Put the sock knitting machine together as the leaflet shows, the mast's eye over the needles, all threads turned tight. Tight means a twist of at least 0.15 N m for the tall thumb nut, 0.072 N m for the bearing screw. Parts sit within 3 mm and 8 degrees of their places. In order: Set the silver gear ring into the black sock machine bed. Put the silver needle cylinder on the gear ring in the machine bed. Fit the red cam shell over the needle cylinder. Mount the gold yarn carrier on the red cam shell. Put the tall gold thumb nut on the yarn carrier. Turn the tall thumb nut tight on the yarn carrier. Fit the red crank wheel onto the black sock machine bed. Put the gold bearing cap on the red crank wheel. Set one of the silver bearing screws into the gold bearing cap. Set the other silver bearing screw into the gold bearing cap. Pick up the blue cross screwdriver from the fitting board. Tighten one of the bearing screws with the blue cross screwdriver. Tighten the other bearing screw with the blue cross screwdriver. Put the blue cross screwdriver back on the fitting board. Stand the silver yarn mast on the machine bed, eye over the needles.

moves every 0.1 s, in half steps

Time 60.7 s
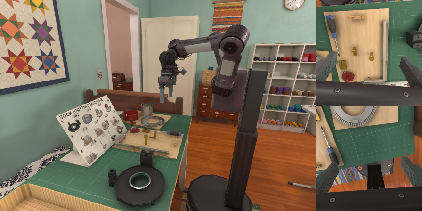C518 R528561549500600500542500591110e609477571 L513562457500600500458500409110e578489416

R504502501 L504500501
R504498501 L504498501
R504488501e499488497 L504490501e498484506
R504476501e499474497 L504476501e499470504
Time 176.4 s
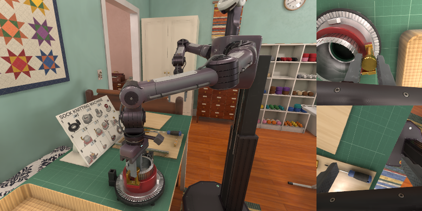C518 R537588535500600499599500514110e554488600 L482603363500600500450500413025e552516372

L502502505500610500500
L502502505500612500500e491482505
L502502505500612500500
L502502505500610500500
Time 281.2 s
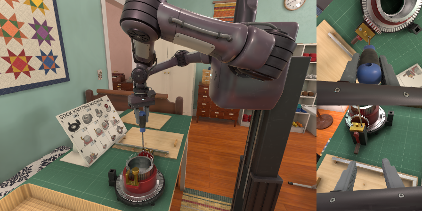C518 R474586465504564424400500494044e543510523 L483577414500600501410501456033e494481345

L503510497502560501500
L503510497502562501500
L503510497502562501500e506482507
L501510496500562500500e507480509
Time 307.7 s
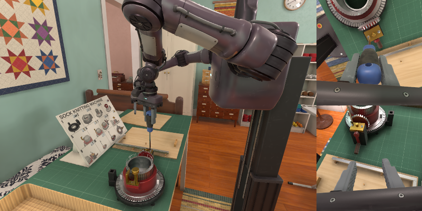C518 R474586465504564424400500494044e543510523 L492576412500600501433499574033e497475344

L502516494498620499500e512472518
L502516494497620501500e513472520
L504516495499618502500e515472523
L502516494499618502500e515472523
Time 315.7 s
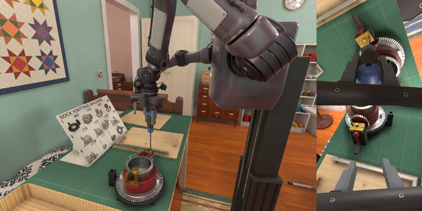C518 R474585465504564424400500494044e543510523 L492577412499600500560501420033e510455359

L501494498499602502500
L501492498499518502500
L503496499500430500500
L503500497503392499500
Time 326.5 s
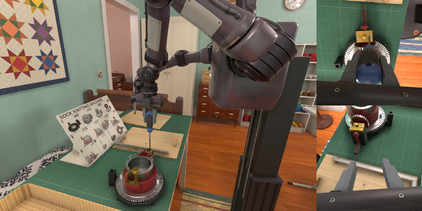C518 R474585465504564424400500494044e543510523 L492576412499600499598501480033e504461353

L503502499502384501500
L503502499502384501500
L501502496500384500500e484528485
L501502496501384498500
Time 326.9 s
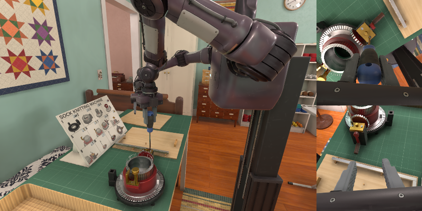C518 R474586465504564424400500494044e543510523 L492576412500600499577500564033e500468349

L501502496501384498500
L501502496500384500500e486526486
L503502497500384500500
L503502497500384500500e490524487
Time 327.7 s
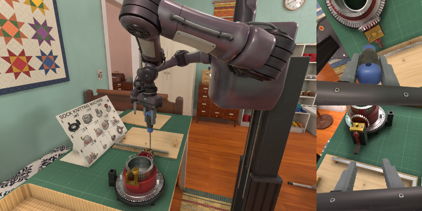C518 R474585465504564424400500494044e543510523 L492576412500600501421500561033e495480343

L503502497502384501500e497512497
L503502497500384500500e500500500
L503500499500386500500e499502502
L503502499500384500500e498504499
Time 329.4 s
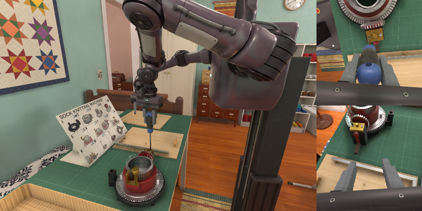C518 R474585465504564424400500494044e543510523 L492577412501600501410500544033e497475345

hold
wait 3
L501510496501528503500
L501510496502554501500
L501510496502564501500
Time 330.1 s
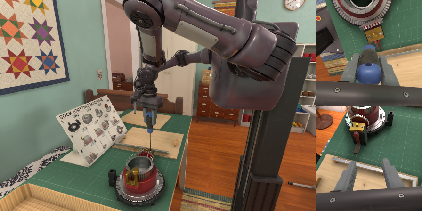C518 R474585465504564424400500494044e543510523 L492577412501600502420500560033e497474345

L501510496499564502500e506482511
L501510496499564502500e509480516
L501510496499564502500e509482514
L501510496499564502500e507484514
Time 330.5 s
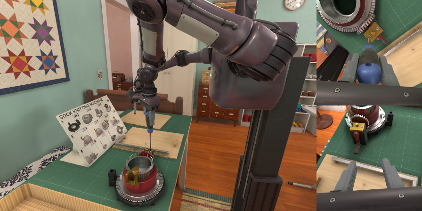C518 R474586465504564424400500494044e543510523 L492577412502600501457500590033e499470347

L501510496499564502500e507484514
L501510496502564501500e509484514
L501510496501564503500
L503510497499564502500
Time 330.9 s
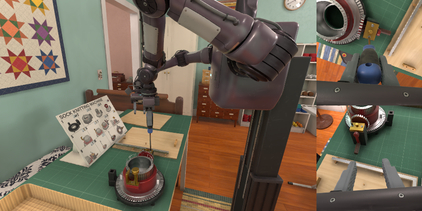C518 R474585465504564424400500494044e543510523 L492577412502600500503499600033e501466350

L501510496499564502500
L501510496499564502500
L501510496499564502500
L501510496499564502500e514482519
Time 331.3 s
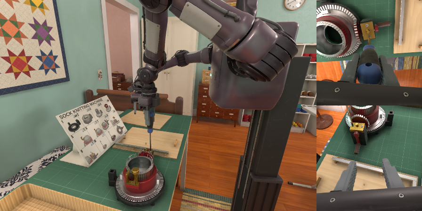C518 R474586465504564424400500494044e543510523 L492577413502600499549500587033e503463352

L501510496499564502500e516480519
L501510496499564502500e514482519
L501510496499564502500e512484518
L501510496499564502500e511486515
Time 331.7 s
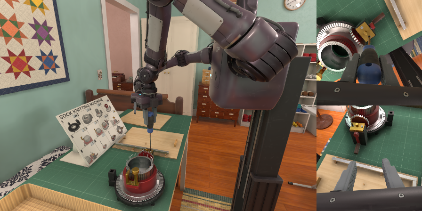C518 R474585465504564424400500494044e543510523 L492577413501600499583500555033e506459356

L501510496499564502500e513486516
L502510494501564503500e517484517
L502510494501564503500
L501510496499564502500e506496511
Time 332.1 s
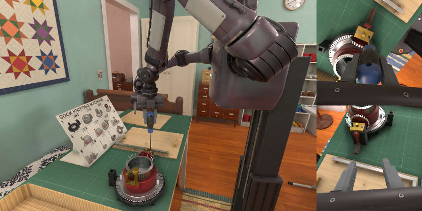C518 R474585465504564424400500494044e543510523 L492577413500600499599500511033e509456359

L500510496499564502500e500502506
L500510496499562502500e503496508
L500510496499562502500e502500505
L501510496499564502500e499502502
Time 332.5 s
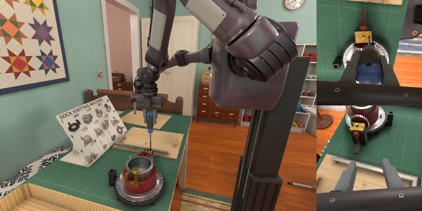C518 R474586465504564424400500494044e543510523 L492577413500600499594500465033e510456359

L501510496501564503500
L501510496501564503500e501498503
L501510496499564502500e498502499
L500510496499564502500e501500503
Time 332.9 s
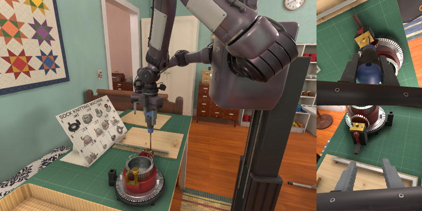C518 R474585465504564424400500494044e543510523 L492577413499600499567500426033e510455360

L500508496499564502500e497502497
L501502496501564503500e501498496
L500496496501558503500
L501494496499536502500
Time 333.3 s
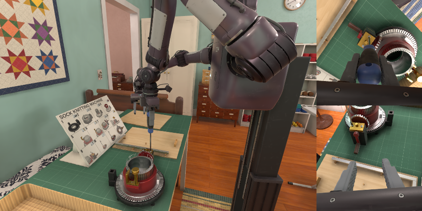C518 R474586465504564424400500494044e543510523 L492577412499600500527500404033e511455359

L501496496499514502500
hold
L503502499
L503502499500490500500
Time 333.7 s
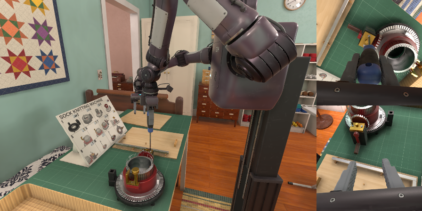C518 R474585465504564424400500494044e543510523 L492576412498600500521500402033e511454359

L503502499500450500500
L501500498503406499500
L501500496503388499500
L501502496501384498500
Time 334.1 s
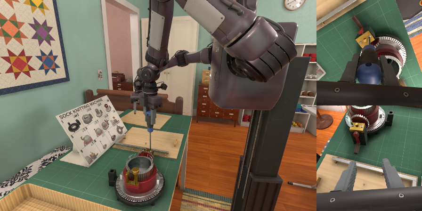C518 R474585465504564424400500494044e543510523 L492576412499600500573501431033e507458355

L501502498500384500500e479524483
L501502498500386500500
L503502499502384501500
L501500496502384501500
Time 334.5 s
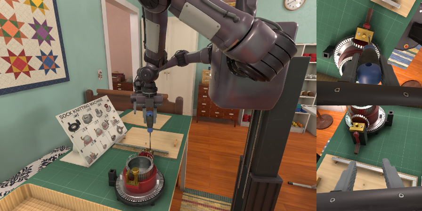C518 R474586465504564424400500494044e543510523 L492576413500600500599500514033e502465351

L502500494500384500500e486524486
L501502496500384500500
L501502498500386500500
L503502497500384500500
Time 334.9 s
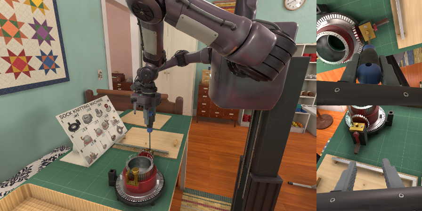C518 R474586465504564424400500494044e543510523 L492576412500600500552500585033e498471347

L503502497500384500500e488526487
L503502497502384501500
L503500497502384501500
L503500497500384500500e492522488
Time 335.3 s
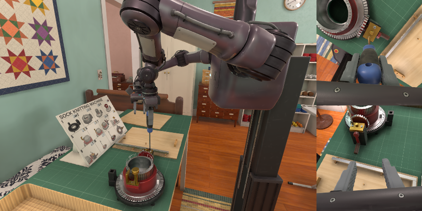C518 R474586465504564424400500494044e543510523 L492576412500600501466499594033e495478343

L503502497501384498500
L503502497501384498500e496516494
L503502497500384500500e500498500
L503500499500384500500e501494503
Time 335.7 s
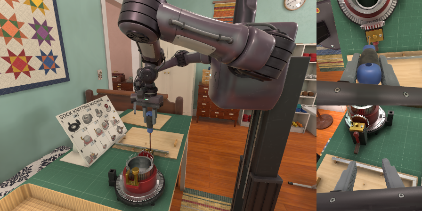C518 R474586465504564424400500494044e543510523 L492576412500600501405499532033e494482342

L504500500500384500500e502490505
L503502497500386500500
L503508497502384501500e500500504
L503514497503400499500e500498504
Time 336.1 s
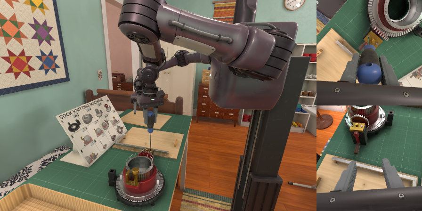C518 R474586465504564424400500494044e543510523 L492577412499600501416500447033e494482342

L501510496500482500500e501494503
L501510496500560500500e504488506
L501510496500558500500e504488506
L501510496500524500500
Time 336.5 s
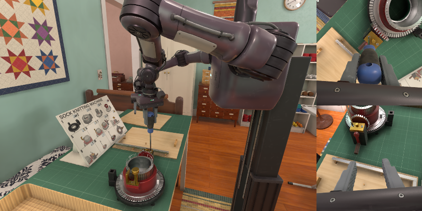C518 R474586465504564424400500494044e543510523 L492577412499600501410500456033e495480343

hold
hold
L501508496500528500500
L501508496502554501500
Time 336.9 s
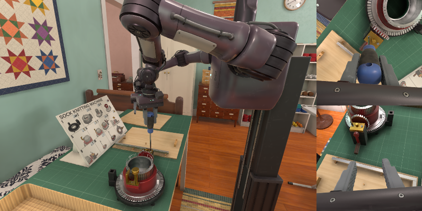C518 R474586465504564424400500494044e543510523 L492577412500600501406500466033e495479343

L501508496501562503500
L503508497499562502500e506482511
L501508496499562502500e507480509
L501508496500562500500e506484507
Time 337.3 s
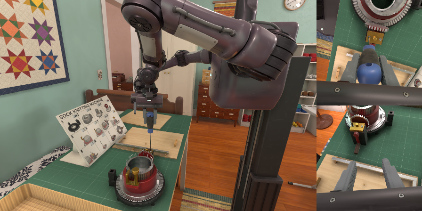C518 R474586465504564424400500494044e543510523 L492577412500600502401500511033e496476344

L501508496500564500500e507484509
L501508496499564502500
L501508496499564502500
L501508496499562502500
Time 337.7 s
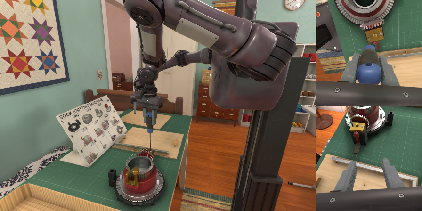C518 R474586465504564424400500494044e543510523 L492577412501600502416500554033e498473345

L501508496499548502500
L502508494499532502500
L501502498500498500500
hold
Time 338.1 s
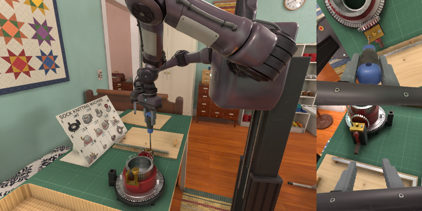C518 R474586465504564424400500494044e543510523 L492577412501600501427500569033e498472346

hold
hold
hold
hold
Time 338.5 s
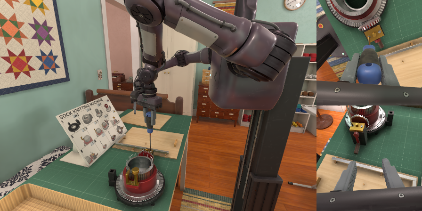C518 R474585465504564424400500494044e543510523 L492577412501600501426500567033e498472346

hold
hold
hold
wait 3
L503482497502500501500
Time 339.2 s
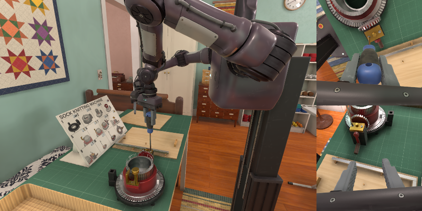C518 R474586465504564424400500494044e543510523 L492577412501600501426500567033e498472346

L503466499504496501500
L496466509508490501500
L489478523513484499500
L480500546520476497500
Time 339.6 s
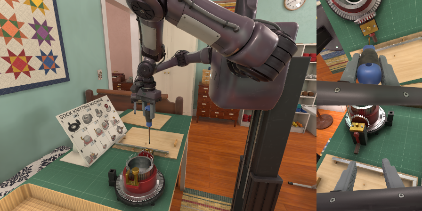C518 R474585465504564424400500494044e543510523 L490570417501600509420495560033e499470342

L470520564529466498500e483538493
L465534572536458495500e480554486
L463540576542454491500e478568479
L465544577546452486500
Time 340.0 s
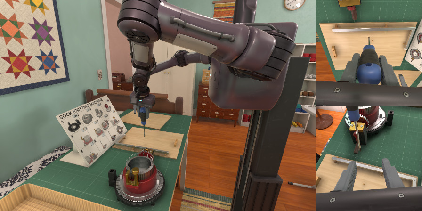C518 R474586465504564424400500494044e543510523 L482578433499593537405488528033e494482340

L467546573545454484500
L470552565542460482500
L474554554536466484500
L485548533526476489500
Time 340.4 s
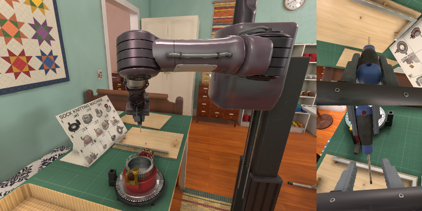C518 R474586465504564424400500494044e544510523 L475589447496579561400497498033e492503337

L496538511516488493500
L502520501508494497500
L503506497503498499500
hold
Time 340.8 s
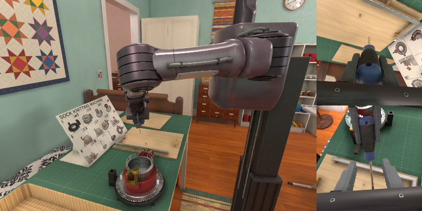C518 R474585465504564424400500494044e544510523 L475593448495576564400499494033e492509335

hold
hold
R502512484498500499500
R502524468496498500500
R504534458
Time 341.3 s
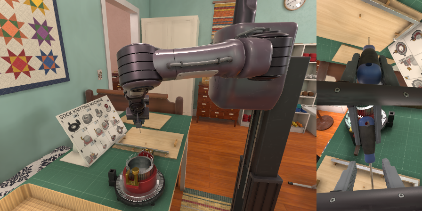C518 R474588462505563422400500493044e542512523 L475593448496577564400499494033e492509335

R504538452
R506538453
R505532459
R504526467
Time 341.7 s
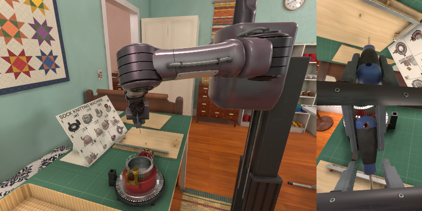C518 R474596453505563422400500493044e540517520 L475593448496577564400499494033e492509335

R503520475
R503510486
R502504494
hold
hold
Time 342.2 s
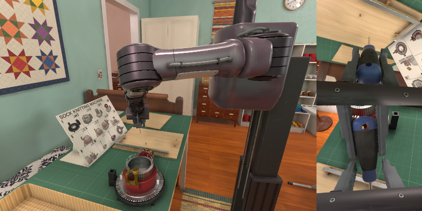C518 R475599450505563422400500493044e539519519 L475593448496577564400499494033e492509335

R503500497500500500460
R503500497500500500460
R503500499500500500460
hold
R501500498500500500463
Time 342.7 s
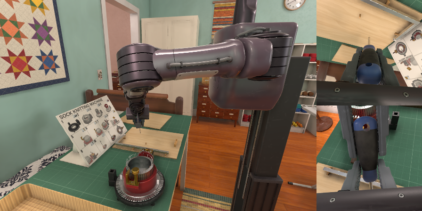C518 R475598450505562422400500493028e539519519 L475593448495577564400499494033e492509335

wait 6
L503502499500500500523
hold
hold
L503500497
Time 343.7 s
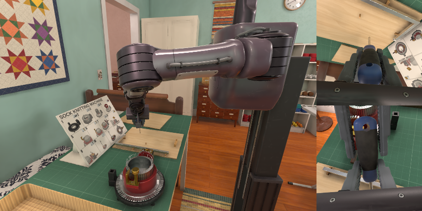C518 R474598450505562422400500493028e539519519 L475593448495577564400499494045e492509336

hold
R503502497
L502494490e500486494
L503478477e502478479
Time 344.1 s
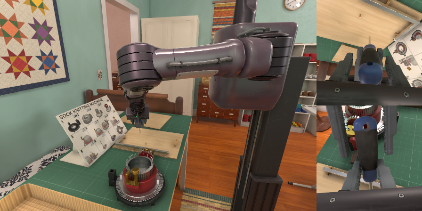C518 R474599450505562422400500493028e539519519 L475592447495577564400499494056e492508335

L503460465e503470467
L504446452e507462449
R509504504503498503500 L506446453e511460451
R523514513506494507500 L507460462
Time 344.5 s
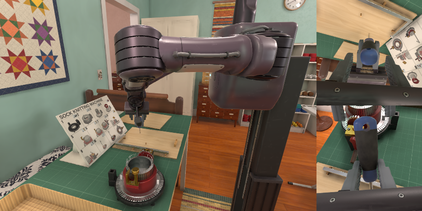C518 R475599450505563423400499492028e539518520 L475581438495576564400499493056e494501325

R539526533512488513500 L504478478
R555536550520480521500
R567542563528470528500 L503500499
R573542570534462533500
